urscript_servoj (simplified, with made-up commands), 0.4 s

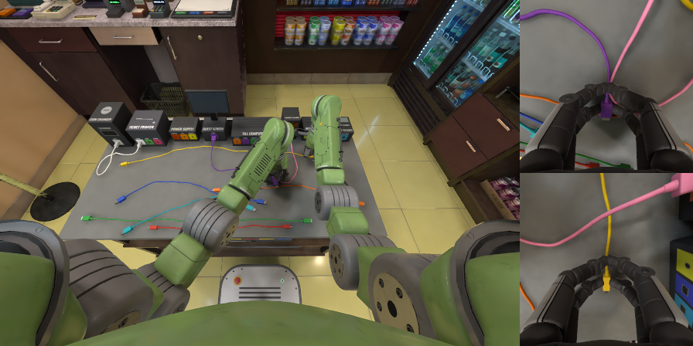R joints 2 23 28 59 123 144 135, 600 -217 15, 0 -1 -100, 97 -23 0, 0, tips 18 -3 146, 18 6 147, -18 10 146, -18 -11 146. L joints -32 -1 76 25 137 125 -83, 487 -54 16, 0 0 -100, 33 -94 0, 0, tips 18 6 146, 18 -3 146, -18 -13 146, -18 15 146. Torso joints 651. Base. Head 0 58. Camera 103 -1 671, 53 0 -85, 0 -100 0
right: servoj([0.0318, 0.4069, 0.4939, 1.0307, 2.1407, 2.5058, 2.3536])
right: rq_move(255)
right: set_thumb([0.018, -0.003, 0.146])
right: set_index([0.018, 0.006, 0.147])
right: set_middle([-0.018, 0.010, 0.146])
right: set_ring([-0.018, -0.011, 0.146])
left: servoj([-0.5528, -0.0098, 1.3298, 0.4296, 2.3835, 2.1768, -1.4454])
left: rq_move(255)
left: set_thumb([0.018, 0.006, 0.146])
left: set_index([0.018, -0.003, 0.146])
left: set_middle([-0.018, -0.013, 0.146])
left: set_ring([-0.018, 0.015, 0.146])
set_torso([0.651])
set_base([0.000, 0.000, 0.0000])
set_head([0.0002, 1.0124])

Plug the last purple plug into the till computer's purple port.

right: servoj([0.0314, 0.4076, 0.4920, 1.0304, 2.1418, 2.5038, 2.3551])
right: set_thumb([0.018, 0.027, 0.125])
right: set_index([0.018, -0.037, 0.112])
right: set_middle([-0.018, -0.031, 0.115])
right: set_ring([-0.018, 0.030, 0.116])
left: servoj([-0.5525, -0.0083, 1.3273, 0.4281, 2.3845, 2.1771, -1.4453])
left: rq_move(222)
left: set_thumb([0.018, 0.018, 0.146])
left: set_index([0.018, -0.016, 0.146])
left: set_middle([-0.018, 0.029, 0.117])
left: set_ring([-0.018, -0.028, 0.117])
set_base([0.000, 0.000, -0.0003])
set_head([-0.0027, 1.0112])
